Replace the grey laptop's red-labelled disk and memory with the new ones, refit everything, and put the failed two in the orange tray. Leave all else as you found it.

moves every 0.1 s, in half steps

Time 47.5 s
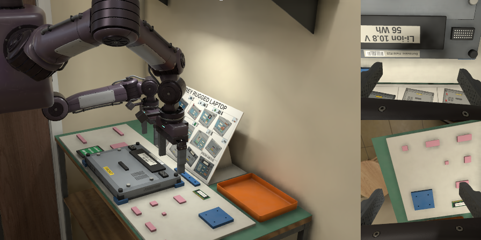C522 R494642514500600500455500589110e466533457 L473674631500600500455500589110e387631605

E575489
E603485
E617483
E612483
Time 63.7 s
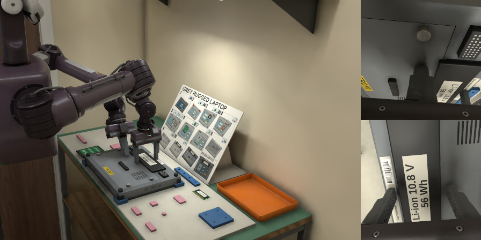C522 R469690613500600500415500448066e468587545 L450688622526586457586500551000e365602674

R500500497500500500460
R497500498500500500490
R497500498500500500490
R497500498500500500490
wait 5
R498490496 L498518499
R498480496 L498522499
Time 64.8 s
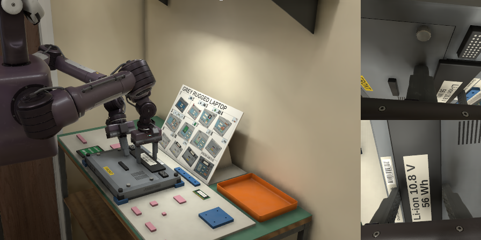C522 R470690613500600500415500448059e468587545 L450688622526586456586500551000e365602674

R498470499
R498466499
R498468499
R500474497e496482499
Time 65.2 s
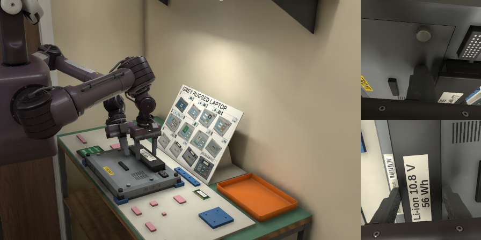C522 R469684613500600500415500448059e468584544 L450688622526586456586500551000e365602674

R503484500
R501492498
hold
hold
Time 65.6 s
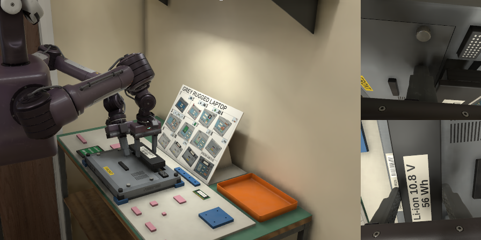C522 R469682613500600500415500448059e468582544 L450688622526586456586500551000e365602674

hold
hold
R503498500
R504498501
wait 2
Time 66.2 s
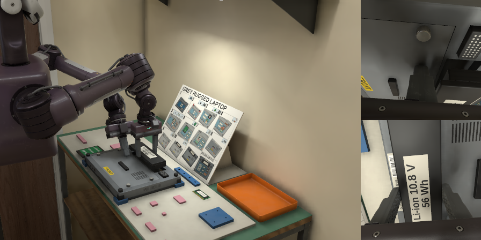C522 R470682613500600500415500448059e468582544 L450688622526586456586500551000e365602674

hold
R505486494 L498498499
R507476483 L498476499503498502523
R516480460 L500456497503502500500
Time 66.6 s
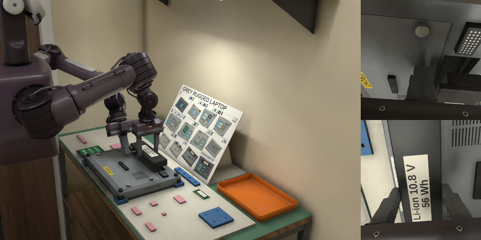C522 R471680611500600500415500448059e468581542 L450686622525587457586500551000e365601674

R524490433 L494452498504508498500
R532496415 L493470500510514497500
R539498405e531486429 L495488504514520495500
R540500403e526484423 L494500508516526494500
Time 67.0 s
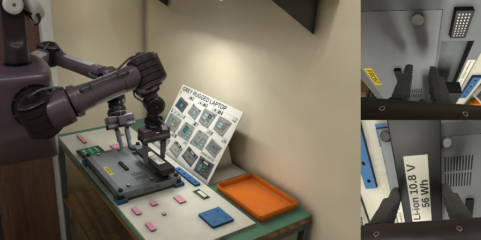C522 R479679593500600500415500448059e476577527 L449680623523589461591494540023e364599675

R540500403e523488420 L492502511517530493500
R540498403e519490420 L490502510517530493500
R540498403e513492421 L491502509516530494500
R540498403e507494421 L491502509518532496500
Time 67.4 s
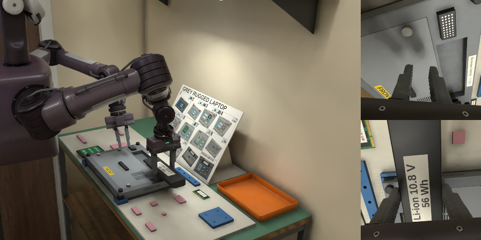C522 R487680575500600500415500448059e480575508 L448681626520592467597487520023e366597674

R540498403e508508417 L491502509518532496500
R542498404e507522411 L491500509515532496500
R540500403e503532411 L490500510517532497500
R541500402 L490502510516532499500
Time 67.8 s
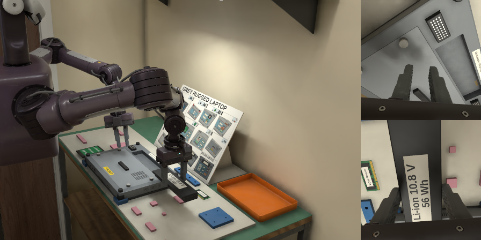C522 R498680551500600500415500448059e481578488 L446681628514596475598483490023e369595674

R540498403 L491500509516532499500
R539498405e484518429 L493500510514532498500e521484495
R538500409e484526434 L490502510513532499500
R532506422 L490502510514532501500
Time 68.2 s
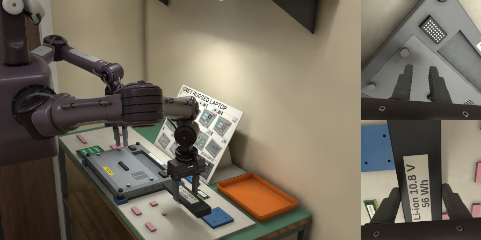C522 R507681531500600500415500448059e477582470 L444682631510598483592485465023e373592673

R525516442 L490500510514532501500
R516536465 L491500513512532501500
R504552484e507534500 L491502513512534501500
R499552494e509536504 L491502513513534502500
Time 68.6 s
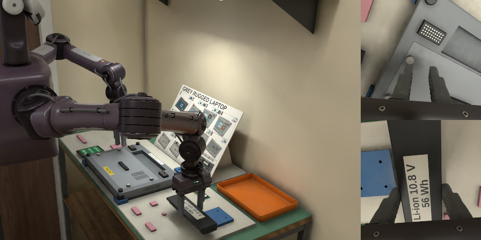C522 R510690524500600500415500448059e476588465 L443682633505599490580490441023e376590672

R498540499 L490500510512532504500
R499526502 L490498510511532505500
R497516500 L490500510509532504500
L491500509508526503500
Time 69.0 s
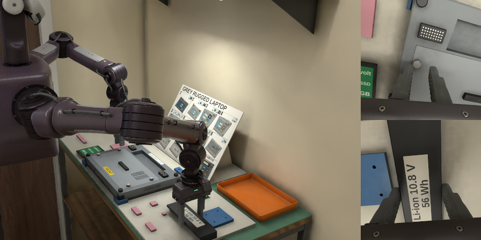C522 R510695524500600500415500448059e477591466 L441682636501600498564498423023e380588671

R497504500500500500517 L493500507506518502500
L498500503503510502500
L499500502
hold
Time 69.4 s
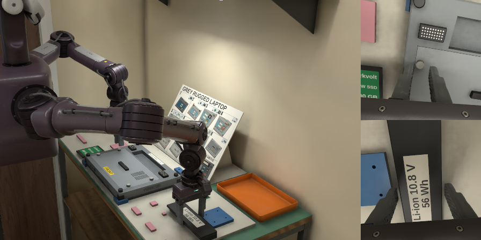C522 R510696524499600500415499448074e477591467 L441682636499600500559500419023e381587670

hold
R497498498
hold
hold
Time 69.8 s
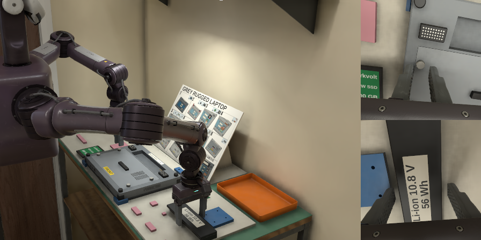C522 R510696524500600500415500448076e477592466 L441682636499600500559500419023e381587670

hold
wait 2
R494498501
hold
hold
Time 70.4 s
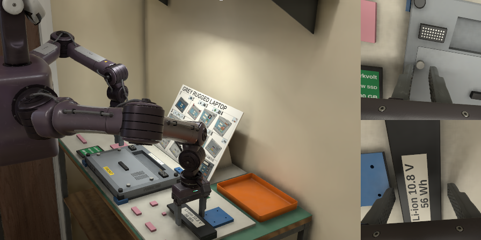C522 R509696524500600500415500448076e477592466 L441682636499600500559500419023e381587670

hold
R497474500 L498500499501508498500
R496452502500498500460 L498500499501520498500
R491444509500498500460 L497498500500528500500
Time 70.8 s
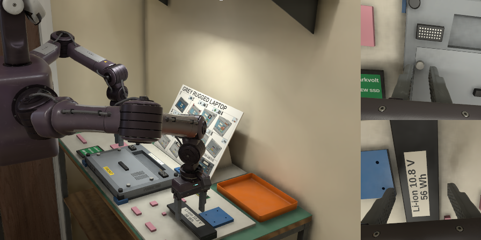C522 R509690524500600500415500447076e477590465 L441683636500600500551500414023e381587670

R483450520500496500460 L497498500500534500500e505490496
R472466542500492500500 L497498500500538500500
R460482562500488500500 L498500499500538500500
R451492575500486500500 L498500499500538500500
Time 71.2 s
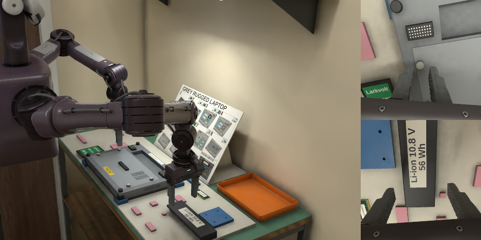C522 R502683535500600500419500442076e478587469 L441683636499600500525500403023e381585670

R445496583500484500500 L497498500500538500500
R444498585500484500460 L497498500498536499500
R444498585500484500464e520494578 L496500499498536499500
R444498585501484498500e515490582 L496500499500538500500
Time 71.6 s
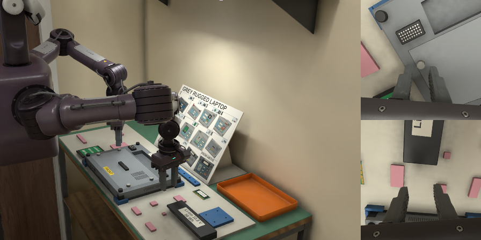C522 R491683554500600500427500432036e482586483 L440682637500600500496500400023e381585670

R445498583501484498500 L498498499500536500500
R446498582502484501500 L500498497500528500500
R448496579502484501500 L498498499501522498500
R456496564500486500500 L498498499
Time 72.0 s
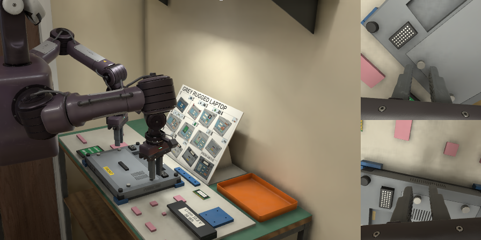C522 R479683572500600500435500424023e484586501 L440682637500600500476500403023e381584670

R469498547500490500500
R484498523 L500498497500500500500
hold
hold
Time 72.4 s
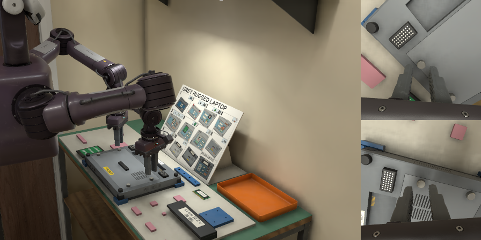C522 R476683576500600500438500422023e483586508 L440682637500600500476500403023e381584670

R500500497
R498502499 L498502499
R500514497 L498516499
R500528497 L497528498
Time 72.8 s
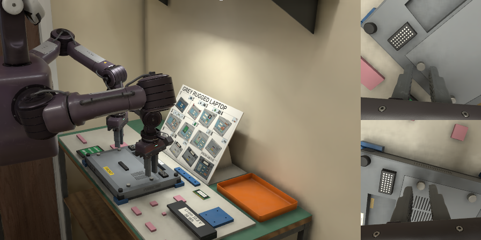C522 R476685576500600500438500422023e484587508 L440685637500600500476500403023e381585670

R500532497 L498530496e514508498
R500526497 L500524497
R500514497 L498512499
L498504499
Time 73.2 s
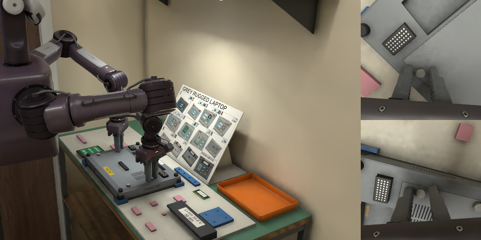C522 R476690576500600500438500422023e484590509 L440689636500600500476500403023e383586670

hold
R497498498500500500477 L498498499500500500477
R500498497
L500498497
hold
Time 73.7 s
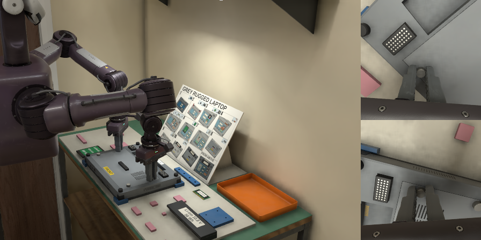C522 R476690576500600500438500422013e484590509 L440689637500600500476500403013e383586670

hold
hold
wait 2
R498498499500466500500e497486508 L500498497500468500500
R498498499501430498500 L500498497500432500500
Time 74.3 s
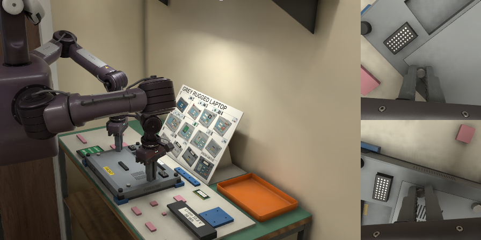C522 R476690576500600500446500416010e484589509 L440689637500600500485500401012e383587670

R498498499501408498500 L500498497500412500500
R498498499500396500500e493474513 L500498497500402500500
R498498499500392500500 L500498497500396500500
R498498499500392500500 L500498497500396500500e502510501
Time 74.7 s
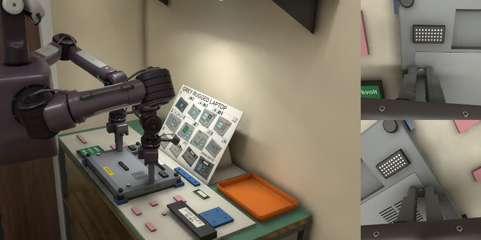C522 R476690576500600500517500401011e482583511 L440689636500600500554500416012e382590671

R498498499500392500500 L500498497500396500500
R498498499500392500500e488470516 L500498497500396500500
R498498499500392500500 L500498497500396500500
R498498499500392500500e493484510 L500498497500396500500
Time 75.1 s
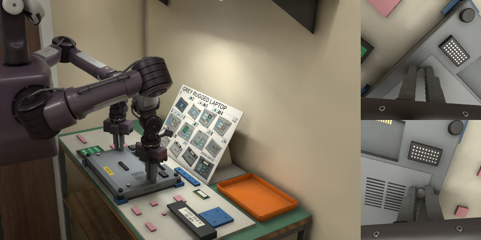C522 R476690576500600500584500445011e480577514 L440689636500600500598500478012e381593671

R498498499500392500500 L500498497500396500500
R498498499500392500500e502502501 L500498497500396500500e503508500
R498498499500392500500e504508498 L498498499500396500500
R498500499502392501500e503506500 L500498497500396500500e502504497
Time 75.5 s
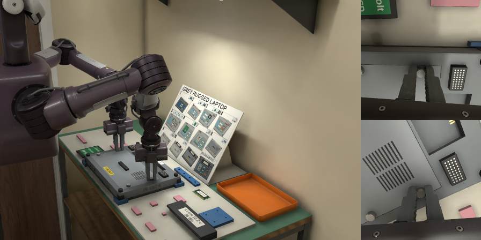C522 R476690576500600500599500514011e480576515 L440689636500600500589500545012e381595672

R498500499500390500500e499500502 L498498499500396500500e507494497
R498500499500392500500e500504503 L498498499500396500500
R498500499500392500500 L498498499500396500500
R498500499500394500500 L497498498500396500500
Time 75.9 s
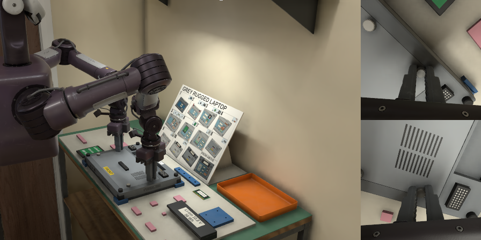C522 R476690576500600500549500587011e479575515 L440689636500600500521500598012e381595672

R498500499500402500500 L498498496500396500500e503510500
R498500499500418500500 L498500496500398500500
R498500499500452500500 L498500496500406500500
R498500499500484500511 L498500496500422500511e503506500
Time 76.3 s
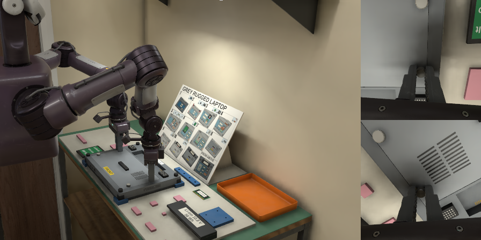C522 R476690576500600500493500600011e477571518 L440689637500600500448500586012e380598672

L498500496500454500500
hold
hold
R500498497 L498498499
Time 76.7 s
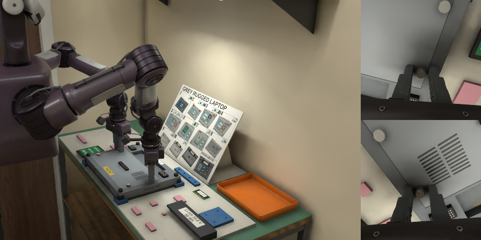C522 R476690576500600500492500600022e477571518 L440690636500600500432500573023e380598672

hold
hold
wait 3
R501500496
hold
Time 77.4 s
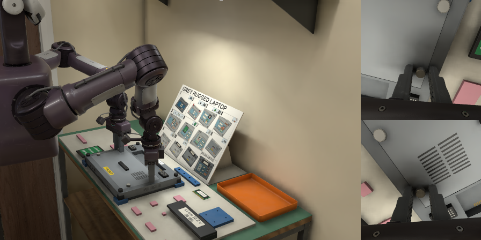C522 R476690576500600500492500600022e477571518 L440689637500600500432500574023e380598672

hold
R498498496
hold
R500498497500506500500 L500498497500506500500
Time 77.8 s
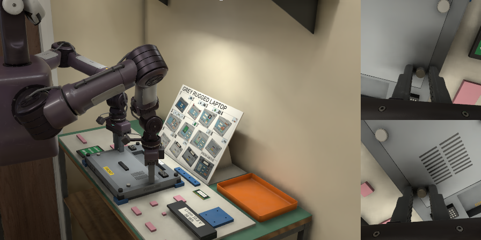C522 R476690576500600500493500600022e477571517 L440689637500600500433500574023e380598672

R500498497500534500500 L500498497500534500500
R498500499500566500500 L500498497500564500500
R498500499500588500500 L500498497500588500500e511478495
R500500497500600500500 L500500497500602500500e515466493
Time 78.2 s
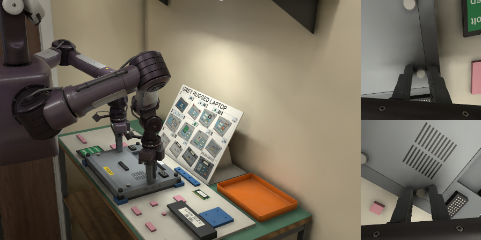C522 R476690576500600500535500594022e479575516 L440689636500600500470500595023e381596672

R500500497500604500500 L500498497501606498500
R500498497501606498500 L497498498501606498500
R498498499501608498500 L498498499500606500500e508486496
R498500499500606500500 L498498499502606501500
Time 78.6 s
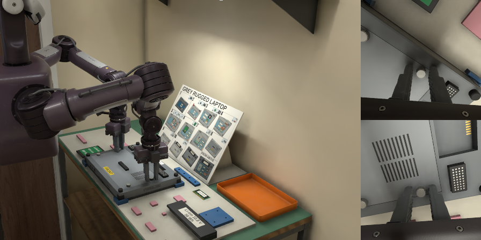C522 R476690576500600500592500540022e482581512 L440689636500600500547500588023e382592671

R500500497502606501500 L500498497500608500500
R500498497502608501500e506524492 L498500496500608500500
R498498499500608500500 L498498499500606500500
R498500499500606500500 L498498499500606500500
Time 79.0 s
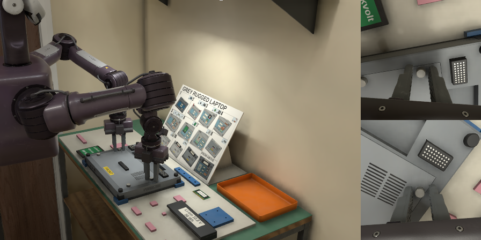C522 R477690576500600500592500461022e483586510 L440689636500600500596500526023e382589670

R498500499500606500500 L500500497500606500500
R500498497500606500500 L500498497500606500500e509484494
R500498497500606500500 L500498497500608500500
R500500497500606500500e500508503 L497498498501608498500
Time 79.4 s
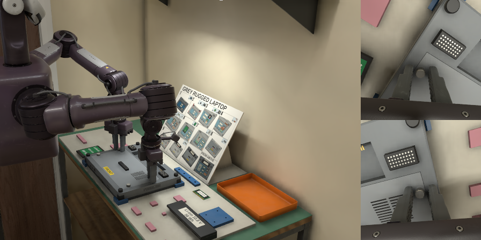C522 R477690576500600500526500403022e484593507 L440690636500600500580500440023e383587669

R497500498500608500500e499496504 L497498498500606500500
R497498498500608500500e499500504 L498498499500606500500
R498498499500606500500e499500504 L501498498500606500500e504508501
R500498497500606500500 L498498499500606500500
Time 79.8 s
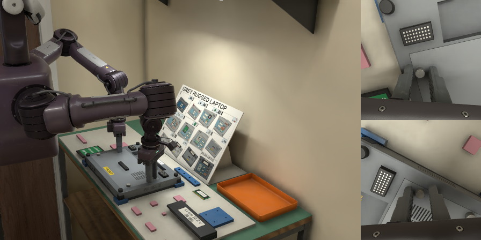C522 R476690576500600500448500414022e484592508 L440689636500600500512500401023e384585669

R498498499500606500500e499498504 L498500499500606500500
R498500499500606500500e499496504 L498498499500608500500e503502500
R498498499500606500500e499498504 L500498497500608500500
R500500497500608500500e499500504 L498500499500606500500
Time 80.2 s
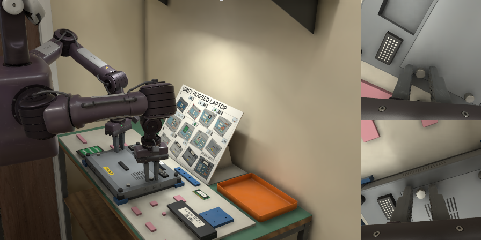C522 R476690576500600500402500478022e484592508 L440690636500600500436500423023e384585669

R500498497500608500500e500504500 L500498497500606500500e500504503
R500498497502606501500e500500500 L497498498500606500500
R498500499502606501500 L498498499500608500500e503502500
R498498499500604500477 L501498498500606500477
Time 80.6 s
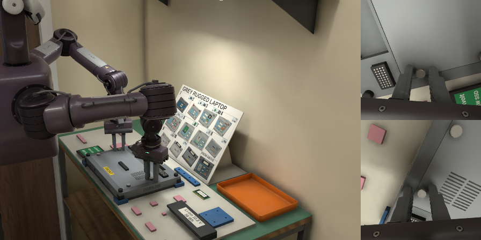C522 R476690576500600500417500555022e484593507 L440689636500600500400500493023e384585669

R498500496500596500500e502520497 L500500497500596500500
R500500497500580500500 L498498499500580500500
R500498497500548500500 L497498498500546500500
L500498497500516500500
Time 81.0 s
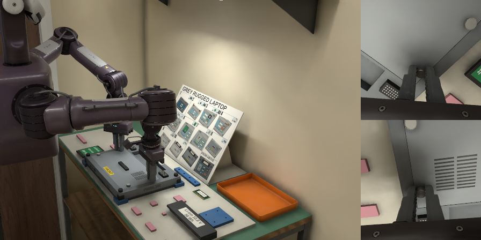C522 R476690576500600500452500588012e485596507 L440690636500600500408500539012e384583668

R501498496
hold
hold
hold
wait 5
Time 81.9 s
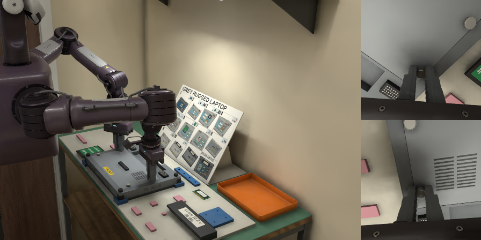C522 R476690576500600500452500588011e485596507 L440690636499600500408499540012e385583668

R501498496500466500500 L501498496501466498500
R501498496500430500500 L501498496501430498500
R501498496500408500500e497476508 L501498496500410500500e500510503
R501498496501398498500 L500498497498398499500
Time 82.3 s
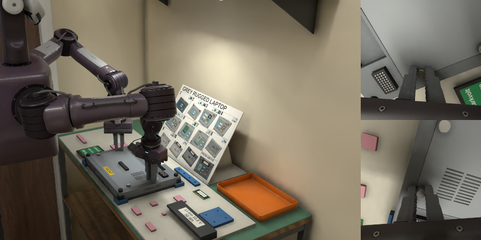C522 R476690576500600500414500552011e485594507 L440689636500600500401500488012e384585669

R501498496501394498500 L500498497500394500500
R501498496498392499500e495474514 L500498497500394500500
R501498496500392497500 L500498497501394498500
R501498496501392498500 L498498496501392498500
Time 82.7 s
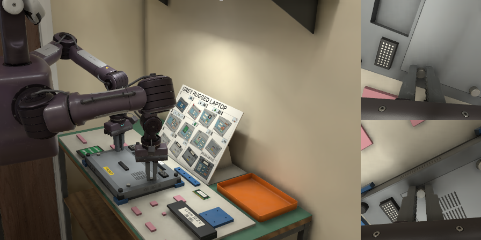C522 R476690576500600500401500484011e484588509 L440689636500600500433500426012e383589670

R501498496500392500500e492472514 L498498496500392500500e498512503
R501498496500390497500 L499498494500394500500
R501498496500392497500 L499498494500394500500
R501498496501392498500e489472519 L499498494500394500500
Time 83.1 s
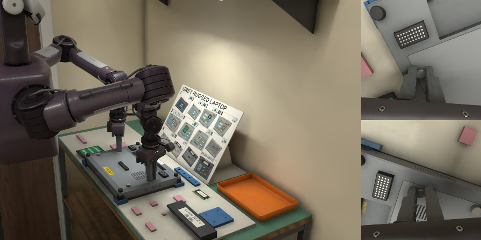C522 R476690576500600500452500412011e482583511 L440689637500600500517500401012e382592671

R501498496501392498500 L499498494500394500500
R501498496501392498500 L499498494500394500500e503506500
R501498496501392498500e492482511 L499498494500392500500
R501498496501394498500e495492511 L499498494500392500500
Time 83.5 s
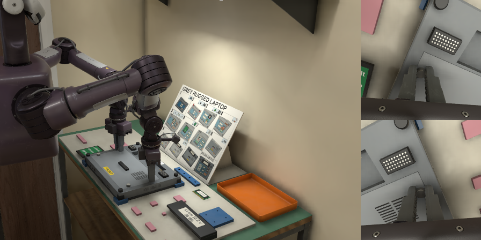C522 R476690576499600500531500405011e480577514 L440689637500600500583500444012e381594671

R501498496501394498500e499500504 L499498494500394500500
R501498496501392498500e500502503 L499498494502394501500e506504499
R501498496501392498500e502506501 L499498494502392501500e507496497
R501498496501392498500 L499498494500392500500
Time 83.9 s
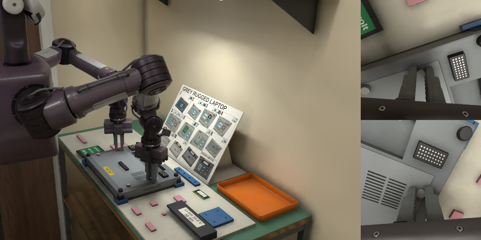C522 R476690576500600500590500457011e480577514 L440689637500600500598500522012e381595671

R501498496501394498500e499504504 L499498494500394500500
R501498496501394498500e502506501 L499498494500394500500e507498497
R501498496501394498500e502504501 L499498494500394500500e507490497
R501498496501392498500e498498506 L501498496500394500500
